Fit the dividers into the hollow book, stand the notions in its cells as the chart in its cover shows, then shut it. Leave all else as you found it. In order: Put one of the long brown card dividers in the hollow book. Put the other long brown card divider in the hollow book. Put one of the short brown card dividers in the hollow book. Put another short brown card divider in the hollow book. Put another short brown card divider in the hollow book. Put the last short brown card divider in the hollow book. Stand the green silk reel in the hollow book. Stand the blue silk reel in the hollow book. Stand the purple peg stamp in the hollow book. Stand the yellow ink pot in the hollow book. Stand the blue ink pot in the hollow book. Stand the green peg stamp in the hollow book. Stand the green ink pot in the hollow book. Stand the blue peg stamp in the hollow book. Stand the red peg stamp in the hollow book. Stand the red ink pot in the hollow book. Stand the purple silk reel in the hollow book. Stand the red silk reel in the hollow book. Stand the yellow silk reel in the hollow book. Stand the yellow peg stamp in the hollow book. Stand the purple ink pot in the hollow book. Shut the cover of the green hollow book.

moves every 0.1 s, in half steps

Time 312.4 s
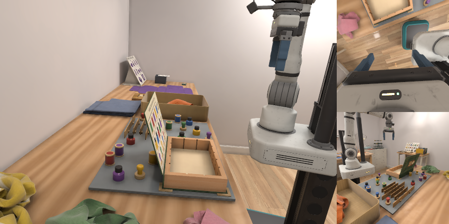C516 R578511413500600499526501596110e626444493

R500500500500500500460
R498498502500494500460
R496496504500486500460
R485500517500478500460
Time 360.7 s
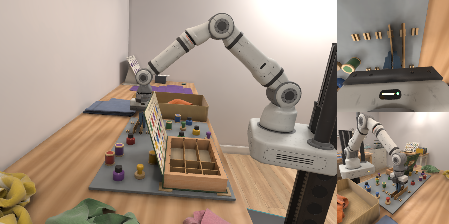C516 R478595501499600499400499503003e553481502

hold
hold
R500486500
R500464500
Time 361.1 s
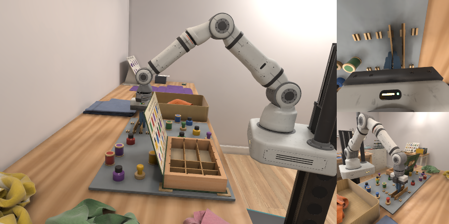C516 R478593501499600499400500503002e554481502

R500448500
R502448500500504500500
R508458500500514500500
R516468495500526500500
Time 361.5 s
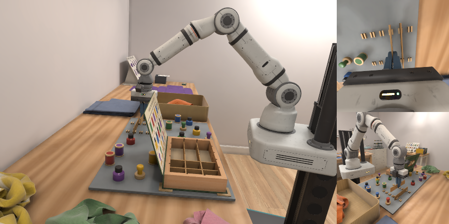C516 R479583501499600499401499511002e558476502

R530476490500534500500
R541484484500536498500
R553488479500538498500
R559490475500538500500
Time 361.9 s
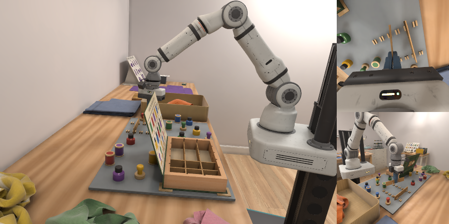C516 R488580498499600499407500537002e564469500

R563490471500538500500
R564490467500538498500
R566492462500538498500
R570492456500538500500
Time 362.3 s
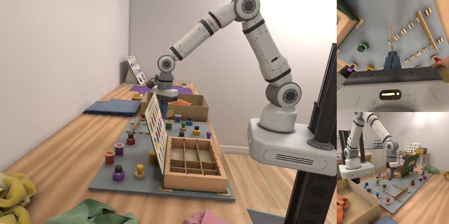C516 R502578490499600499421500562002e574462497

R572490452500538500500
R571490450500538498500
R571494444500538498500
R569494436500538500500
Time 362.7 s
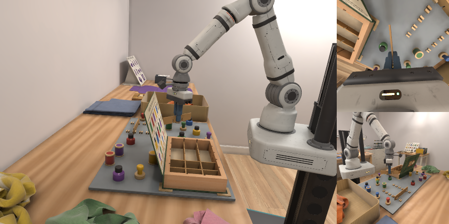C516 R518577479499600500442500581002e584456493

R560496425500538500500
R551498413500538498500
R539502402498538498500
R524504395498534500500
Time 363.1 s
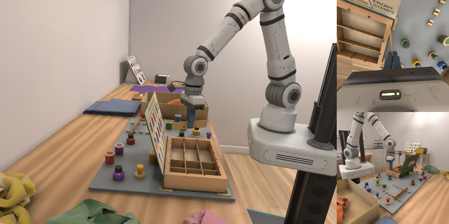C516 R528577459499600500467500594002e591453486

R510508391498532500500
R502512390500530500500
R496516394500530500500
R493518402498532500500
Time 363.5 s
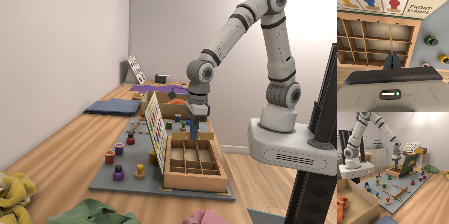C516 R529579436499600500489500599002e588457475

R492518424498530500500
R494516456498522500500
R497510484498512500500
hold
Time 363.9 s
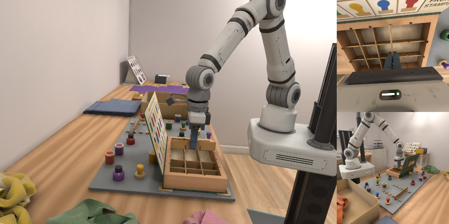C516 R528582428500600499503501600002e585461469

hold
R500498500
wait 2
R500504500
R498508500
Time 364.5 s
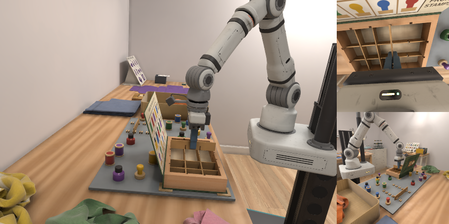C516 R528583428499600499503501600002e585461469

R498510500
R500508500
R502512500
R500516500
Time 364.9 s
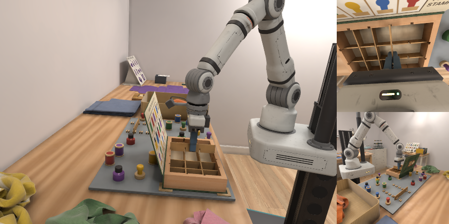C516 R528585428499600499503501600002e584462468

R500512500
hold
hold
hold
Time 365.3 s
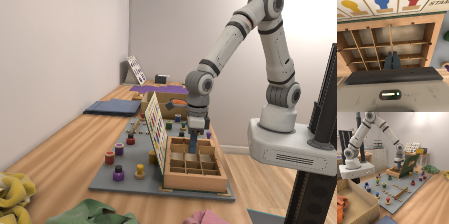C516 R528586428499600499503501600002e583463467

R500506500
R500514500
R500522500
R500526500
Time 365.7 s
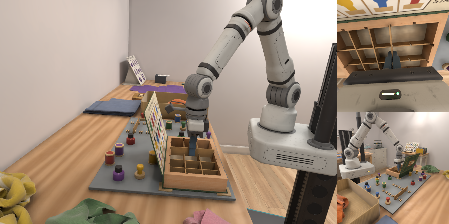C516 R528590428500600499503501600002e582464466

R500526500
R500522500
R500516500
R500510500
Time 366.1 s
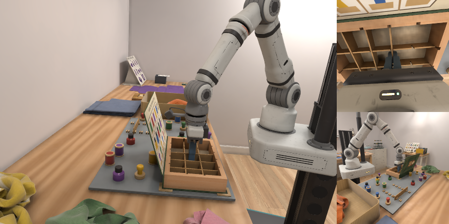C516 R528594428499600499503501600002e579466465

R500504500
hold
hold
R502502500500500500515
hold
